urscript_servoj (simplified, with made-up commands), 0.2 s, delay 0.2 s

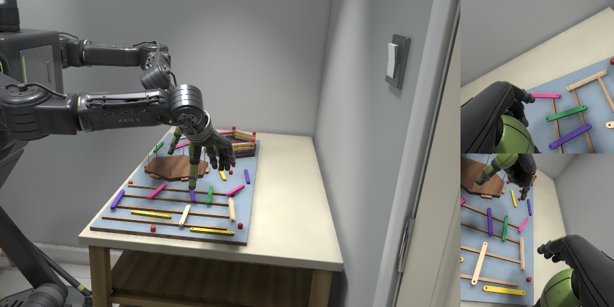R joints 83 37 -74 52 113 -74 -61, 619 -232 177, 2 7 -100, 33 94 7, 96, tips 15 -12 123, 21 106 124, 4 106 125, -13 107 122, -28 104 102. L joints 90 11 -94 88 55 -88 97, 544 -15 153, -1 -4 -100, -95 -30 3, 71, tips 15 12 123, 15 -104 124, 6 -44 74, -10 -40 66, -21 -39 60. Torso joints 433. Base. Camera 760 -1135 557, -9 94 -34, 99 11 5
right: servoj([1.4415, 0.6520, -1.2897, 0.9120, 1.9777, -1.2846, -1.0570])
right: rq_move(0)
right: set_thumb([0.015, -0.012, 0.123])
right: set_index([0.021, 0.106, 0.124])
right: set_middle([0.004, 0.106, 0.125])
right: set_ring([-0.013, 0.107, 0.122])
right: set_little([-0.028, 0.104, 0.102])
left: servoj([1.5731, 0.1859, -1.6356, 1.5351, 0.9521, -1.5362, 1.6958])
left: rq_move(66)
left: set_thumb([0.015, 0.012, 0.123])
left: set_index([0.015, -0.104, 0.124])
left: set_middle([0.006, -0.044, 0.074])
left: set_ring([-0.010, -0.040, 0.066])
left: set_little([-0.021, -0.039, 0.060])
set_torso([0.433])
set_base([0.000, 0.000, 0.0000])

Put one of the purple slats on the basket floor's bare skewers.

right: servoj([1.4445, 0.6519, -1.2937, 0.9120, 1.9808, -1.2842, -1.0563])
left: servoj([1.6198, 0.1286, -1.7076, 1.5275, 0.9147, -1.5346, 1.7447])
left: set_index([0.015, -0.106, 0.124])
left: set_middle([0.006, -0.044, 0.075])
set_torso([0.432])
set_base([0.000, 0.000, 0.0001])
